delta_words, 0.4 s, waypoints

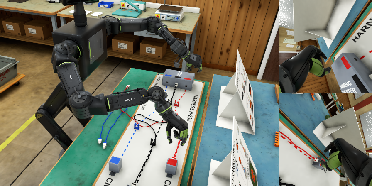R 169 761 764, -5 94 -32, 95 -5 -29, 19, tips 16 23 124, 15 71 125, 6 43 74, -10 41 65, -22 40 58. L 353 755 1375, 18 85 49, -94 0 33, 19, tips 15 -23 124, 16 -71 125, 6 -44 74, -10 -40 66, -22 -39 60. Base. Camera 884, 1 56 83, 100 -2 0

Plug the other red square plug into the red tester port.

R right 1 up 7 away 1 tipaway 0 open 1t500499500i500500500m500500500r500500502l500499501 L right 0 close 1t500500500i500500500m500500500r500500500l500500500 B500500500
